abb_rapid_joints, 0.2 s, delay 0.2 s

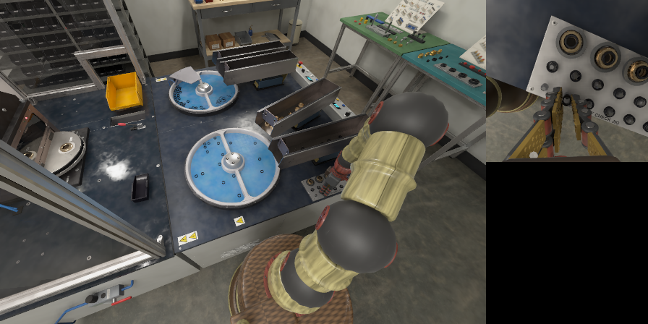R joints 52 13 44 98 0 26 -77, 325 -378 22, -1 0 -100, 42 -91 0, 13. Torso joints 260. Base. Camera 44 162 900, 55 -19 -81, -33 -94 0
MoveAbsJ [52.1,13.0,43.6,97.6,-0.5,25.8,-76.7], vmax, fine, tool0;
g_MoveTo 13.1;
Set_torso [259.7];
Set_base [0.0,0.0,0.0];

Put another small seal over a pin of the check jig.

MoveAbsJ [52.1,13.7,43.9,97.2,-0.5,25.3,-76.7], vmax, fine, tool0;
g_MoveTo 12.3;
Set_base [-0.1,0.1,0.0];
